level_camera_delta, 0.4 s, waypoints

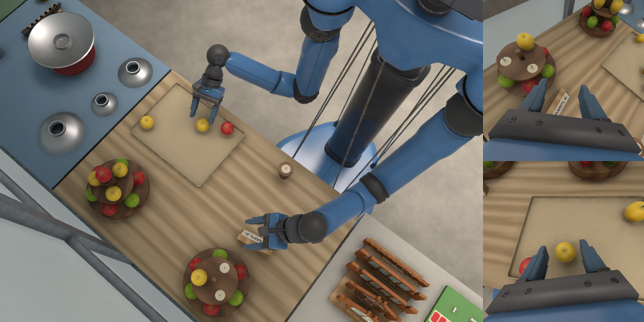R -138 1300 621, -28 73 -62, -92 0 40, 61. L 25 1193 195, -69 72 4, 6 0 100, 61. Base. Camera 1373, 0 94 33, 100 0 0

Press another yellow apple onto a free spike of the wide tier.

R500500500500500500500 L581506562501501498500 B500500500
